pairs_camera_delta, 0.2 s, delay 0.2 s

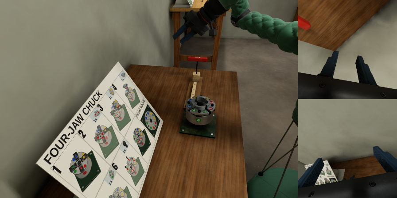R 184 -538 845, -92 38 11, 0 -28 96, 110. L 134 -267 917, -67 49 56, -72 -21 -67, 40. Camera 1416, -8 -79 -61

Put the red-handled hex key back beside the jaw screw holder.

R: position x=-1 y=+1 z=+0 rotation rx=+0.1 ry=+0.0 rz=+0.0 | L: position x=-6 y=-2 z=-2 rotation rx=-1.5 ry=-0.1 rz=+3.9
